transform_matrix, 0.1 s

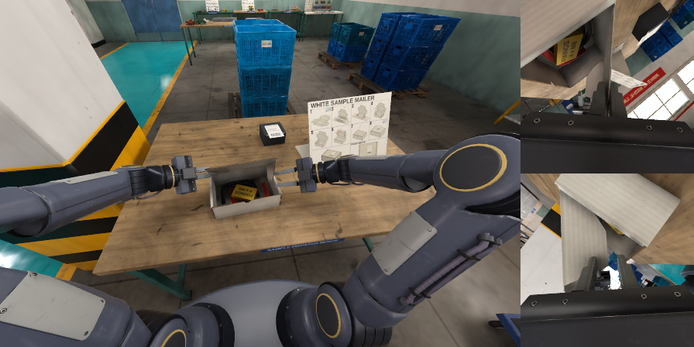R 441 -129 133, 28 87 -40, -75 -6 -66, 29. L 474 93 167, 43 -81 -40, 75 6 66, 6. Base. Camera 51 -11 592, 68 -9 -73, -13 -99 0
right matrix: 0.598 -0.752 0.278 0.441 -0.482 -0.060 0.874 -0.129 -0.640 -0.657 -0.398 0.133; gripper: 0.029
left matrix: 0.511 0.746 0.426 0.474 0.584 0.063 -0.810 0.093 -0.631 0.662 -0.404 0.167; gripper: 0.006
base: 0.000 0.000 0.000

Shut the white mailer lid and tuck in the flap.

right matrix: 0.636 -0.713 0.297 0.437 -0.478 -0.061 0.876 -0.129 -0.606 -0.699 -0.380 0.124
left matrix: 0.549 0.705 0.449 0.469 0.584 0.061 -0.810 0.092 -0.598 0.707 -0.378 0.161; gripper: 0.000
